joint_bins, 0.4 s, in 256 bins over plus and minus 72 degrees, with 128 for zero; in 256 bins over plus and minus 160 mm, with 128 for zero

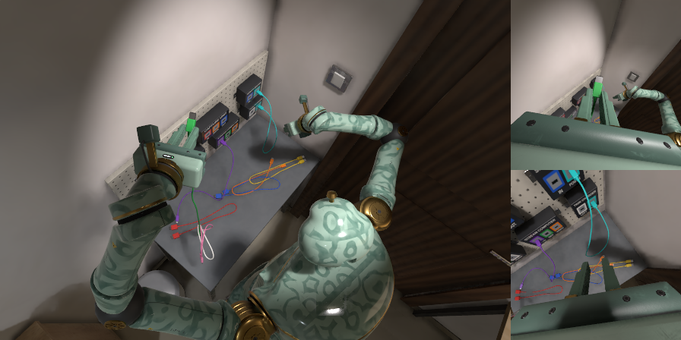R joints 103 68 -83 123 106 -105 97, 479 -322 1154, 49 -9 -87, -17 -98 0, 23. L joints 129 38 -46 86 135 -103 50, 409 140 1600, 59 -72 -36, -77 -64 0, 14. Torso joints 378. Base. Camera 103 288 2103, 29 -36 -89, -63 -77 11

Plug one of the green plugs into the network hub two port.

128 128 128 128 128 128 128 52 128 128 128 128 128 128 128 0 128 128 128 128
